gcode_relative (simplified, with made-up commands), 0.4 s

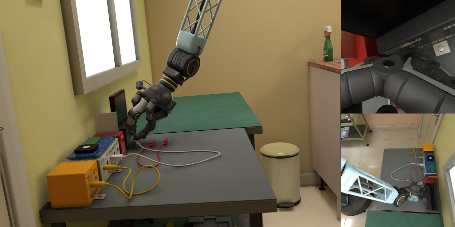R 871 -344 852, 68 7 -73, -51 -66 -55, 20, tips 0 -13 166, 30 -53 59, 0 31 178, -30 -54 58. Camera 1006 782 1126, -22 -96 -20, -97 24 -10

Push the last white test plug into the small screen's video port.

G91 G1 X-2.8 Y4.7 Z-4.6 A-11.1 B6.3 C-2.8 S20.1
